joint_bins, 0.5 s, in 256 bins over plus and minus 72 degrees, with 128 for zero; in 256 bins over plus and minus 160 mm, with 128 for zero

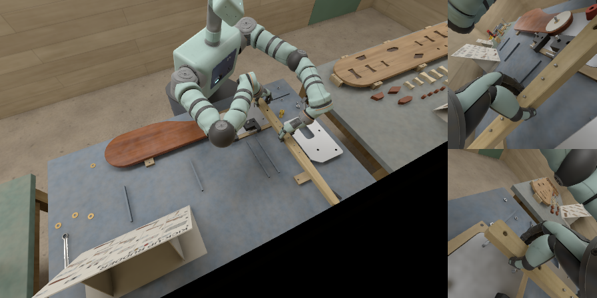R joints 96 48 -74 138 82 -75 79, 338 17 81, 0 0 -100, 49 87 0, 31, tips 13 17 105, 18 60 105, 3 60 105. L joints 96 18 -62 54 142 -96 -38, 526 -92 80, 0 -1 -100, 50 86 -1, 31, tips 13 -16 104, 18 -60 106, 3 -60 105. Torso joints 191. Base. Camera 628 -665 845, -32 41 -85, 81 59 -3

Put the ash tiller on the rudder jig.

126 126 126 131 124 126 133 51 128 128 128 128 128 128 128 128 128 125 131 127 137 124 133 131 50 128 128 128 128 128 128 128 128 128 128 128 128 128
